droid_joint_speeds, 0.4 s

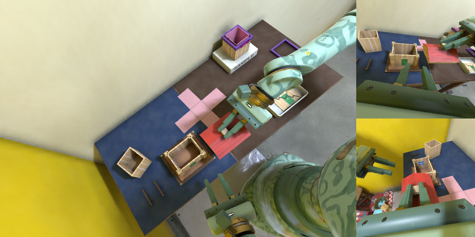R joints 51 20 -86 96 -131 34 -21, 381 119 143, 10 82 -57, 99 -12 0, 17. L joints -29 62 -33 128 -50 -36 -75, 306 243 122, 83 -31 -46, -35 -94 -1, 31. Torso joints 416. Base. Camera 284 262 712, 37 -12 -92, -67 -72 -17

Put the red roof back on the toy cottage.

[0.16, -0.68, 0.00, -0.81, 0.33, -0.03, -0.25, 1.00, 0.00, 0.00, 0.00, 0.00, 0.00, 0.00, 0.00, 0.72, 0.000, 0.000, 0.000, 0.000]
